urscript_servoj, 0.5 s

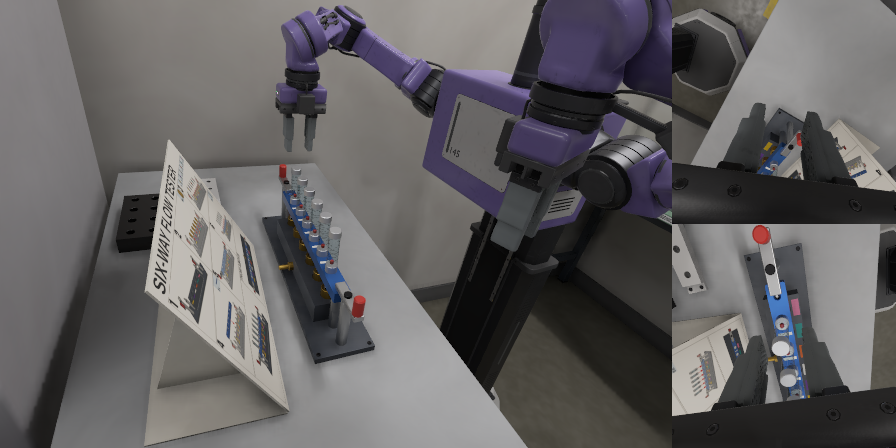R joints 126 47 68 108 -32 -107 5, 465 -179 239, 1 0 -100, -100 9 -1, 35. L joints 158 70 50 112 -11 -134 17, 398 332 327, 0 0 -100, 95 31 -1, 36. Torso joints 760. Base. Camera 749 561 534, -40 -75 -53, -90 42 10
servoj([2.2055, 0.8265, 1.1850, 1.8856, -0.5599, -1.8656, 0.0787]) # right
rq_move(161) # right
servoj([2.7525, 1.2136, 0.8777, 1.9582, -0.1983, -2.3435, 0.2911]) # left
rq_move(158) # left
set_torso([0.760])
set_base([0.000, 0.000, 0.0000])

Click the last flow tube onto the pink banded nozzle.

servoj([2.4119, 1.1179, 1.1171, 1.9873, -0.3961, -2.1349, 0.0729]) # right
servoj([2.7504, 1.2144, 0.8779, 1.9578, -0.2012, -2.3423, 0.2890]) # left
set_base([0.000, 0.000, -0.0002])
